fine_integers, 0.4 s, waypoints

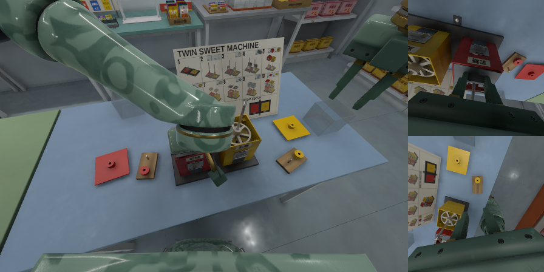R 414 -289 303, 0 0 -100, -71 -71 0, 34. L 393 30 156, 40 15 -90, -25 97 5, 35. Base. Head 0 54. Camera 175 0 498, 59 0 -81, 0 -100 0
41374,-28901,30320,-28998,11998,-27,3385,39324,3040,15600,-3286,26854,1475,3477,0,0,0,10,9414

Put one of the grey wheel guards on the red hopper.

41395,-28875,30379,-29001,11998,-29,3385,39324,3040,15000,-3452,27247,907,2511,16,32,-7,84,9435
